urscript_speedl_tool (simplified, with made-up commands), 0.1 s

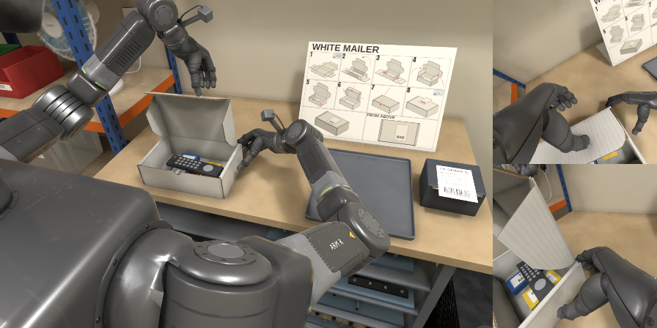R -59 558 746, -77 64 -5, -7 0 100, 88, tips 15 -5 124, 21 99 126, 4 98 125, -13 99 122, -27 96 106. L -135 364 796, 11 97 -23, -30 -19 -94, 63, tips 15 -8 124, 21 -86 125, 4 -86 125, -13 -86 122, -28 -88 109. Base. Camera 1470, -4 62 78, 100 7 0

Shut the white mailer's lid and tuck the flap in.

right: speedl(in_tool([0.000, 0.000, 0.000, 0.00, 0.00, 0.00]), a=5)
right: rq_move(21)
right: set_thumb([0.000, 0.000, 0.000])
right: set_index([0.000, 0.000, 0.000])
right: set_middle([0.000, 0.000, 0.000])
right: set_ring([0.000, 0.000, 0.000])
right: set_little([0.000, 0.000, 0.000])
left: speedl(in_tool([-0.016, 0.060, 0.101, 0.00, 0.00, 0.00]), a=5)
left: rq_move(102)
left: set_thumb([0.002, -0.028, 0.000])
left: set_index([0.000, 0.000, 0.000])
left: set_middle([0.000, 0.000, 0.000])
left: set_ring([0.000, 0.011, 0.000])
left: set_little([0.000, 0.013, 0.000])
set_base([0.000, 0.000, 0.00])
